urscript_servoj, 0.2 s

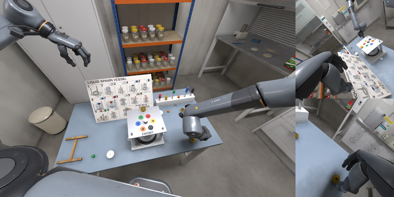R joints 97 49 -127 113 -113 73 -23, 416 -222 68, -1 0 -100, 38 -92 -1, 44, tips 17 16 124, 26 77 125, 6 77 124, -13 40 66. L joints 62 95 -58 69 -43 89 102, 523 421 412, 0 0 -100, -33 94 0, 40, tips 16 -18 123, 26 -75 125, 6 -75 125, -13 -40 67. Torso joints 718. Base. Head 10 48. Camera 128 14 671, 66 12 -74, 18 -98 0
servoj([1.6996, 0.8578, -2.2110, 1.9688, -1.9805, 1.2797, -0.4003]) # right
rq_move(137) # right
set_thumb([0.017, 0.016, 0.124]) # right
set_index([0.026, 0.077, 0.125]) # right
set_middle([0.006, 0.077, 0.124]) # right
set_ring([-0.013, 0.040, 0.066]) # right
servoj([1.0866, 1.6631, -1.0055, 1.2126, -0.7587, 1.5454, 1.7771]) # left
rq_move(149) # left
set_thumb([0.016, -0.018, 0.123]) # left
set_index([0.026, -0.075, 0.125]) # left
set_middle([0.006, -0.075, 0.125]) # left
set_ring([-0.013, -0.040, 0.067]) # left
set_torso([0.718])
set_base([0.000, 0.000, 0.0000])
set_head([0.1790, 0.8385])

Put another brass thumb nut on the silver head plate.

servoj([1.6816, 0.8451, -2.2072, 1.9498, -1.9775, 1.2809, -0.3874]) # right
rq_move(136) # right
rq_move(148) # left
set_thumb([0.017, -0.018, 0.123]) # left
set_base([0.000, 0.000, -0.0001])
